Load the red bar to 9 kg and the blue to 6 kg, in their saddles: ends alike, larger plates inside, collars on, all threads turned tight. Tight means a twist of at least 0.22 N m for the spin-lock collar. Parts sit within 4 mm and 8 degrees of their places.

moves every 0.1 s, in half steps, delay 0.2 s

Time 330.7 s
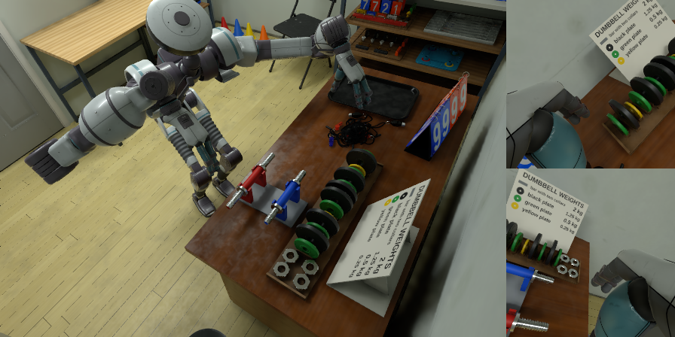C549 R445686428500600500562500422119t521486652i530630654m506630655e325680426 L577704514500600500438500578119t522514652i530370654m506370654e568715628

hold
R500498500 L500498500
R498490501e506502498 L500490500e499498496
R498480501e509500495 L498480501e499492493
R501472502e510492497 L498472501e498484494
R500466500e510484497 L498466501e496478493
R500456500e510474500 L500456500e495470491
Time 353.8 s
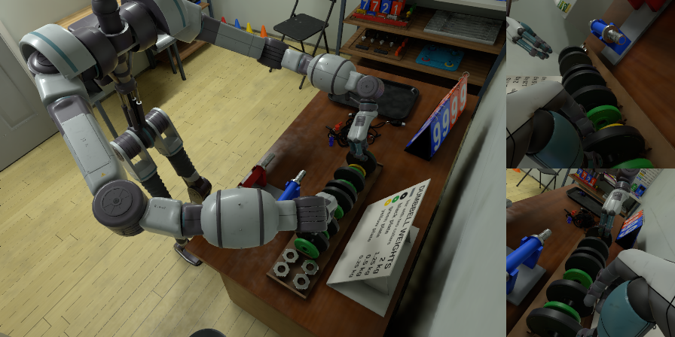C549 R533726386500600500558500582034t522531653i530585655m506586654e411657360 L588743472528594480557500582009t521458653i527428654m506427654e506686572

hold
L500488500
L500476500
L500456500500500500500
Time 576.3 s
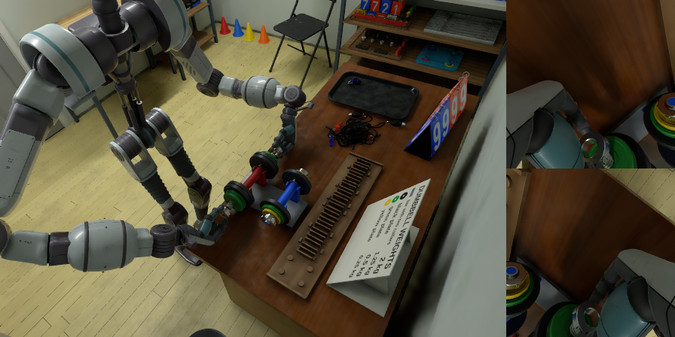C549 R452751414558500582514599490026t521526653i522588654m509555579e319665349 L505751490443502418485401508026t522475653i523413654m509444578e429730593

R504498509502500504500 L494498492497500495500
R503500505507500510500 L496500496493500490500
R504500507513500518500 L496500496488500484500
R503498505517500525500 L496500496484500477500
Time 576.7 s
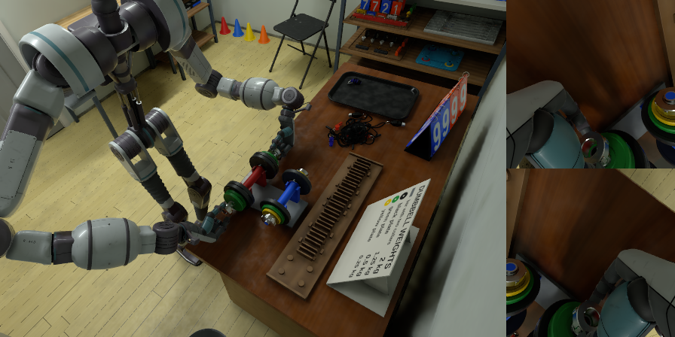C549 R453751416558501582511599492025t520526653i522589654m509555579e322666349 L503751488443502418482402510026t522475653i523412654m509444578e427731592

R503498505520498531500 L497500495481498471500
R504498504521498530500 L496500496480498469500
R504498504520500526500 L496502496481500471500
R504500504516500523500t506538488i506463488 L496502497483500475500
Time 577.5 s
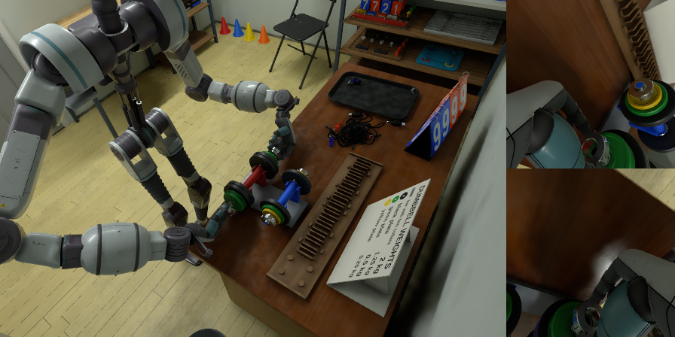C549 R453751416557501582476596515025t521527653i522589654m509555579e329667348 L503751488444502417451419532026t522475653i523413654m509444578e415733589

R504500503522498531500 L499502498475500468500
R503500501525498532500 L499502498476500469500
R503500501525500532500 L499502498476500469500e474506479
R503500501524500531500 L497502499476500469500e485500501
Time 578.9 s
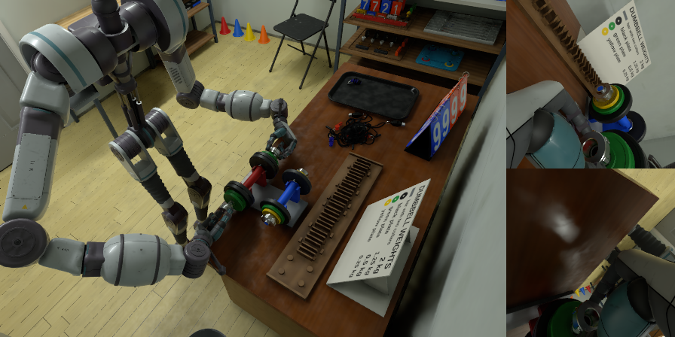C549 R453751416556500583437565543025t521526653i522589654m509555579e343671348 L503751488444499417422466553026t523475653i523413654m509444578e404736581

R498500501476500465500 L502498499524500535500
R498500501462500445500t500501500i500501500 L500498500538502555500t501499500i500499500
R498500501453500432500t500501500i500501500e437478498 L501500502547502568500t501499500i500499500
R498500501447502424500t500497500i500504500m500500501 L503500501553502576500t501503500i500495500m500500501
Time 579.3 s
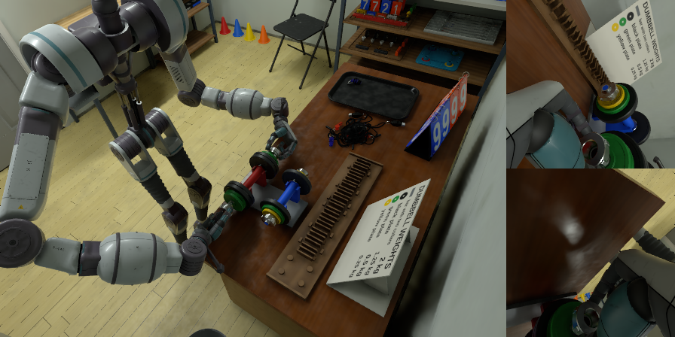C549 R453751416557500582446575538029t522523653i522591655m509555579e339670347 L504751488444499417427452550030t522478653i523411655m509444578e407735585

R498500501448502425500t499493499i499509500m500499506 L502500499552500575500t500506500i499491500m500501507
R497498499455502435500t499491499i500508500m500500507 L502500499546500562500t500508499i499490500
R497498499467502452500i500504500m500500507 L500500500535502548500i499495500m500500507
R497500499481502471500t500499500m500500507 L500500500520502528500t499501500m500500507
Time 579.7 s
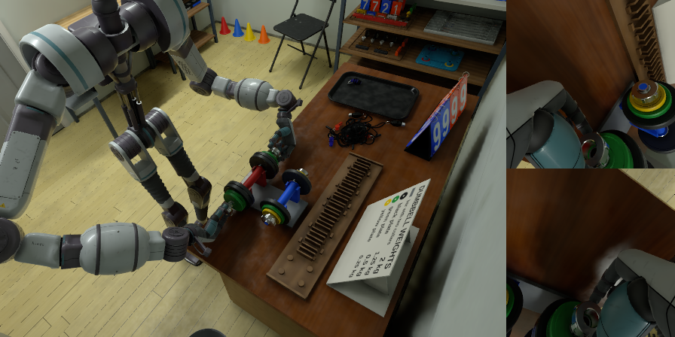C549 R453751417556500583491599506035t522519653i522595655m509555581e326667348 L504751488444499417464410525036t522482654i522406655m509445580e423729597

Rt500502501m500499506 Lt499498500m500500507
Rm500500505
Rt500502500 Lt500498500
R500500500 L500498500m500500501
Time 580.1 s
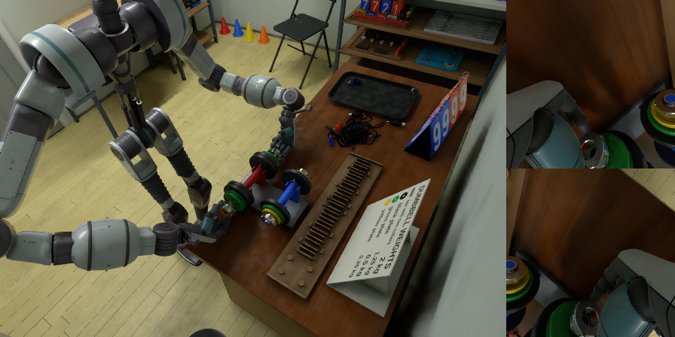C549 R453751417556499583515598491042t521515653i521600655m509554590e321668350 L504751488444500417486401510042t522485653i521400655m509445590e432727598

L498490501
L500480500
L513472491
L528468480
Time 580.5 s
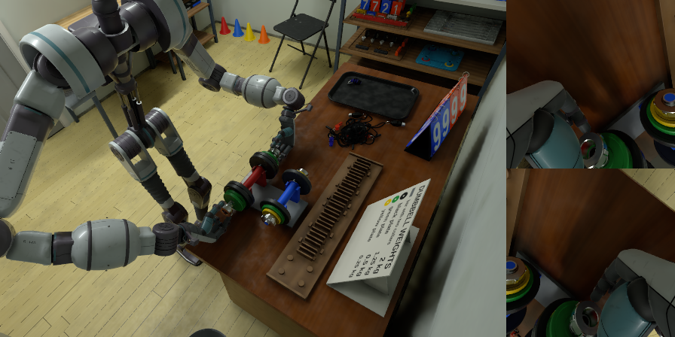C549 R453751417557499582515598491040t521517653i521600655m509555593e321668350 L504750488444500417486401510040t521484653i521400655m509445592e432727598

L527458478i501505500e532500480
L513448487i501508500e522498489
L494446501i500508500
R496500502 L478450513i500508499
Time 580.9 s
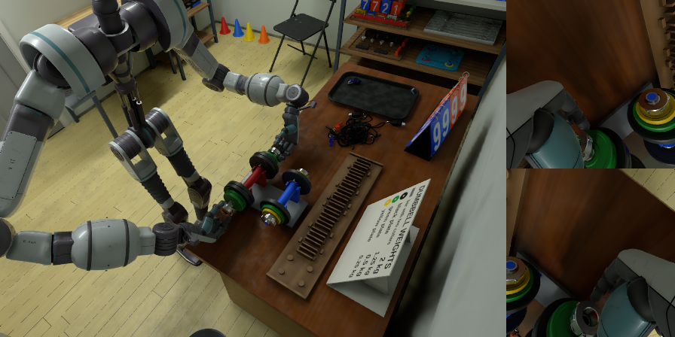C549 R453751416557499582515598491040t521517653i521600655m509555593e321668350 L508742485444500417486401510042t521484653i522396655m509445593e438726596

R497488504 L461464524i499505499
R494480505 L451482531
R480480514 L452506533i498498500
R466482526i500498500 L454528529i497495501
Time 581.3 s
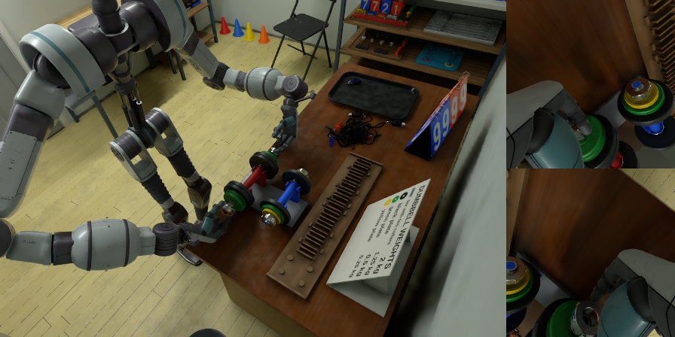C549 R453750417557499582515599491040t521517653i521600655m509555593e320667350 L505734486444500417485402510037t521484653i523406654m509445593e436725599

R464470527i500495500e477468494 L467546519i497491501
R473456522i500493500 L478556506i498487501
R492446506i501493500 L502560490i497483501
R509448496 L521556479i497482501e507516470
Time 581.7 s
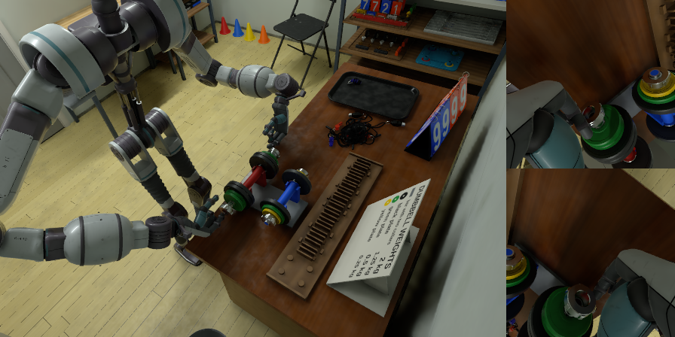C549 R447746421557499582514599491042t521517653i521603655m509555593e317663349 L496737492444500417485402510033t521483653i522414654m509445593e427724605

R527454482 L539538470i498490500
R539464476 L543522465
R549484469 L544498467i500500499
R552506470i500504500 L538480472i501503500
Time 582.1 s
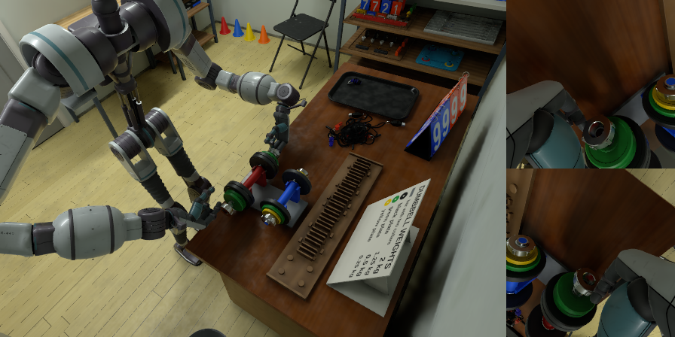C549 R447735421557500582514599491037t521517653i521595655m509555593e314657347 L499747489444499417487401510043t522483653i520394655m509445593e428726600

R544530476i500505500 L528462480i501506500
R530546483i500507500 L514452488i501506500
R511556495i499509500 L496446500i501506500
R495558507i499509500 L479448512i501507500
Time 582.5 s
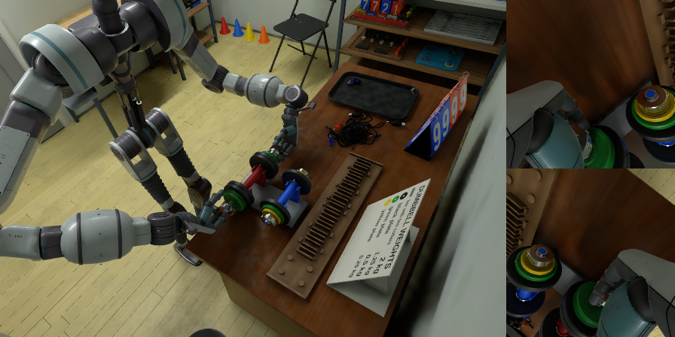C549 R456735415557500582514599491036t521517653i522592654m509555593e320660347 L507744484444500417486401510043t522484653i520395654m509445593e437727595

R477550520i498508500e501516506 L462462523i500506500
R463536529 L451480531i499504500
R456516533 L447506533e448498526
R454498534i499498500 L452528528i498496500
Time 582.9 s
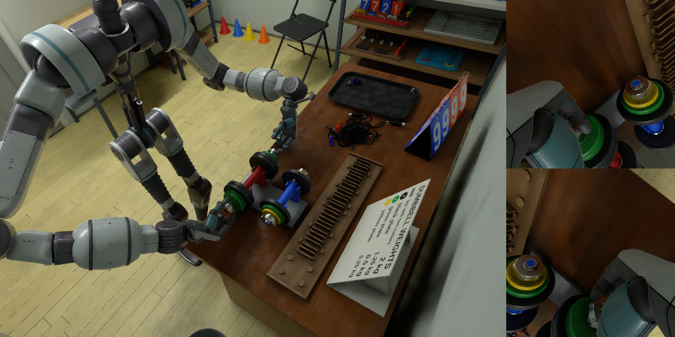C549 R456747416557499582515598491042t521517653i522604654m509555593e322666349 L503733486444500417485402510037t522484653i523406654m509445593e434725601

R462474528i499497500 L464546518i498491500
R474458520i499495500 L482558504i498488500
R493450508i500494500 L502560490i498485501
R508448498i501494500 L521556479i498483501
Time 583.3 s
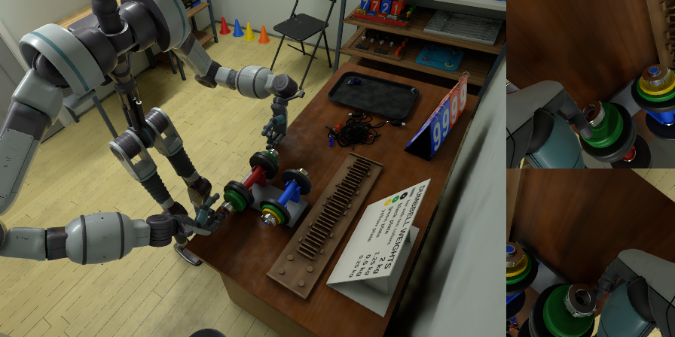C549 R448746423557499582515598491043t521517653i520605654m509555593e318663349 L495737491444500417485402510034t522483653i522412654m509445593e427725604

R528454484i501494500 L539538470i499490500
R540464473 L546520466
R549488469 L544500467i501500500
R552508470i500503500 L539480472i501503500
